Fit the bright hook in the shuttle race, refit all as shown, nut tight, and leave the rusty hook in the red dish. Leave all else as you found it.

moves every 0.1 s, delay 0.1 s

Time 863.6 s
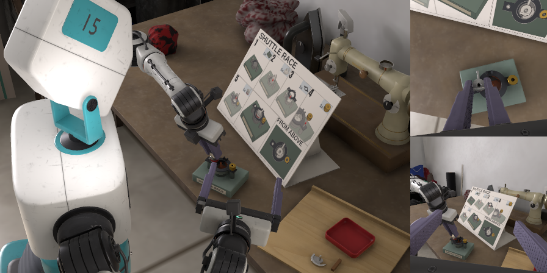C539 R524713484518509598597514481128e483765381 L508773570526591533578500437020e452714613

L500487501500501500500
L500482504500502500500
L499481510500503500500
L499486524500505500500
L499494537500507500500
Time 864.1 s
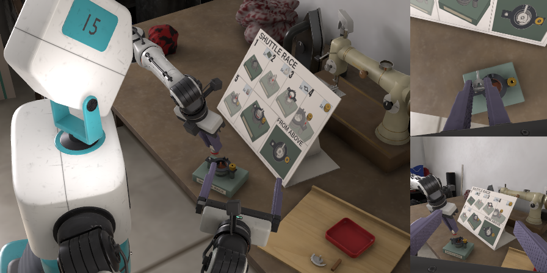C539 R524713484518509598597514481128e483765381 L508766572527591532576500435020e449711614

L498502544500508500500
L498510544500508499500
L498521539500508499500
L498530532500509500500
L499534522501508500500
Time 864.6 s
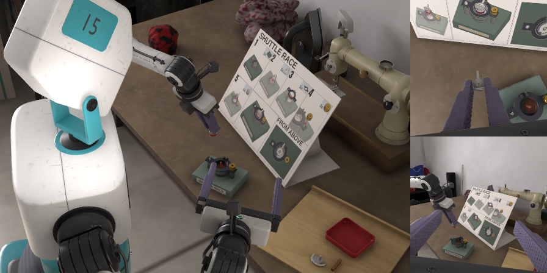C539 R523713484518509598597514481128e483765381 L507770594532591527565500424020e425712620

L500535513501507499500
L500529505500505500500
L500521501500504500500
L500515500
L500510500
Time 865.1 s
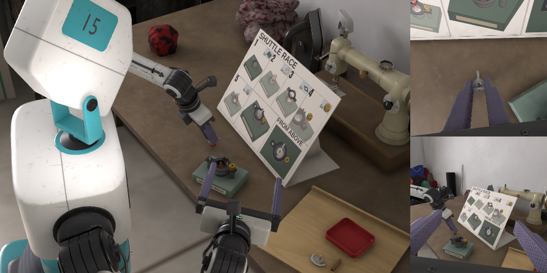C539 R524713484518509598597514481128e483765381 L507786601535591524556500417020e418715620

hold
hold
hold
L499501500499500500512
hold
hold
